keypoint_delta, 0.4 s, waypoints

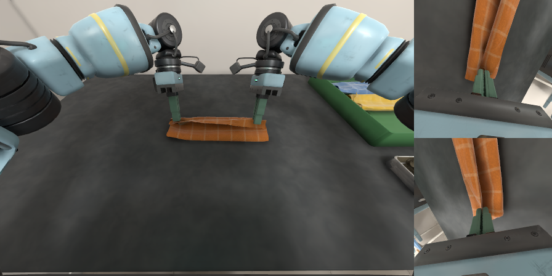R 148 272 311, -8 89 -45, 2 45 89, 2. L -94 274 327, 7 89 -45, -2 -45 -89, 2. Base. Head 0 49. Camera 312, 0 75 66, 100 0 0

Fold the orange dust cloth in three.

R500499500500502505500497497 L500498499500502505500497497 B500500500 E500499
